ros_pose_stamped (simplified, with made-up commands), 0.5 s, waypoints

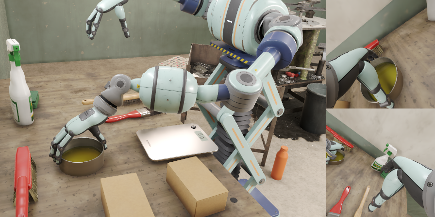R 598 23 282, 0 0 -100, 100 0 0, 96, tips 15 -12 123, 21 106 124, 4 106 125, -13 107 122. L 753 287 32, 5 1 -100, -99 -8 -5, 96, tips 15 22 118, 21 -118 116, 4 -112 122, -13 -108 121. Camera 858 1012 532, -39 -81 -45, -91 40 7
right_pose: {position: {x: 0.5985, y: 0.0227, z: 0.2822}, orientation: {x: 0.707, y: 0.707, z: -0.001, w: 0.000}}
right_gripper: {position: 0.0960}
right_thumb: {thumb_x: 0.0149, thumb_y: -0.0120, thumb_z: 0.1231}
right_index: {index_x: 0.0211, index_y: 0.1056, index_z: 0.1242}
right_middle: {middle_x: 0.0039, middle_y: 0.1063, middle_z: 0.1253}
right_ring: {ring_x: -0.0126, ring_y: 0.1067, ring_z: 0.1216}
left_pose: {position: {x: 0.7525, y: 0.2875, z: 0.0317}, orientation: {x: -0.736, y: 0.676, z: -0.015, w: 0.024}}
left_gripper: {position: 0.0960}
left_thumb: {thumb_x: 0.0153, thumb_y: 0.0219, thumb_z: 0.1180}
left_index: {index_x: 0.0210, index_y: -0.1182, index_z: 0.1163}
left_middle: {middle_x: 0.0040, middle_y: -0.1115, middle_z: 0.1220}
left_ring: {ring_x: -0.0127, ring_y: -0.1081, ring_z: 0.1207}

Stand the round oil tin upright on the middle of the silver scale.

right_pose: {position: {x: 0.5982, y: 0.0229, z: 0.2824}, orientation: {x: 0.707, y: 0.707, z: -0.001, w: 0.000}}
left_pose: {position: {x: 0.7528, y: 0.2874, z: 0.0323}, orientation: {x: -0.736, y: 0.676, z: -0.015, w: 0.023}}
left_thumb: {thumb_x: 0.0157, thumb_y: -0.0065, thumb_z: 0.1244}
left_index: {index_x: 0.0210, index_y: -0.1032, index_z: 0.1220}
left_middle: {middle_x: 0.0040, middle_y: -0.0991, middle_z: 0.1248}
left_ring: {ring_x: -0.0125, ring_y: -0.1058, ring_z: 0.1212}
